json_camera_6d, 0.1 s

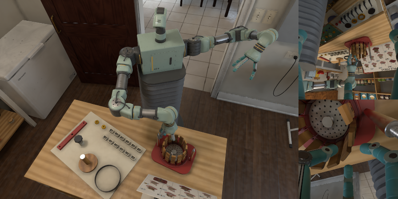R 129 219 1218, 11 58 80, -34 -74 58, 43, tips 0 -29 147, 28 15 147, -24 14 147. L 574 -183 1231, -45 74 50, 82 56 -8, 142, tips 0 82 147, 71 -41 147, -71 -41 147. Base. Camera 1279, -4 -58 -81
{"right": {"position": [0.129, 0.219, 1.218], "rotation": [-0.934, 0.339, -0.117, -0.341, -0.738, 0.582], "gripper": 0.043, "thumb": [0.000, -0.029, 0.147], "index": [0.028, 0.015, 0.147], "middle": [-0.024, 0.014, 0.147]}, "left": {"position": [0.574, -0.183, 1.231], "rotation": [0.342, -0.370, 0.864, 0.822, 0.563, -0.085], "gripper": 0.142, "thumb": [0.000, 0.082, 0.147], "index": [0.071, -0.041, 0.147], "middle": [-0.071, -0.041, 0.147]}, "base": [0.000, 0.000, 0.000]}

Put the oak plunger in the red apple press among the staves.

{"right": {"position": [0.093, 0.171, 1.162], "rotation": [-0.934, 0.337, -0.119, -0.341, -0.741, 0.579], "gripper": 0.042, "thumb": [0.000, -0.029, 0.147], "index": [0.025, 0.015, 0.147], "middle": [-0.025, 0.015, 0.147]}, "left": {"position": [0.575, -0.183, 1.231], "rotation": [0.343, -0.370, 0.864, 0.823, 0.562, -0.085], "gripper": 0.142, "thumb": [0.000, 0.082, 0.147], "index": [0.071, -0.041, 0.147], "middle": [-0.071, -0.041, 0.147]}, "base": [0.000, 0.000, 0.000]}
